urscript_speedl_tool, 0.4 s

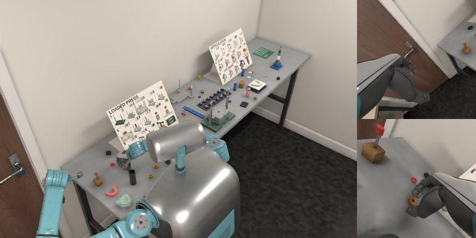R -297 1367 1215, 0 100 1, -75 0 66, 35, tips 15 22 124, 24 72 125, 6 72 125. L -494 1091 821, 0 100 1, 75 0 -66, 63, tips 15 -7 125, 21 -85 125, 4 -86 125. Base. Camera 1388, 0 64 76, 100 0 0

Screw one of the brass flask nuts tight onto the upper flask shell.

speedl(in_tool([0.001, -0.001, 0.010, 0.00, 0.00, 0.00]), a=5) # right
rq_move(166) # right
set_thumb([0.001, 0.005, -0.001]) # right
set_index([-0.001, -0.004, 0.000]) # right
set_middle([0.000, -0.004, 0.000]) # right
speedl(in_tool([0.000, 0.000, 0.000, 0.00, 0.00, 0.00]), a=5) # left
rq_move(86) # left
set_thumb([0.000, 0.000, 0.000]) # left
set_index([0.000, 0.000, 0.000]) # left
set_middle([0.000, 0.000, 0.000]) # left
set_base([0.000, 0.000, 0.000])
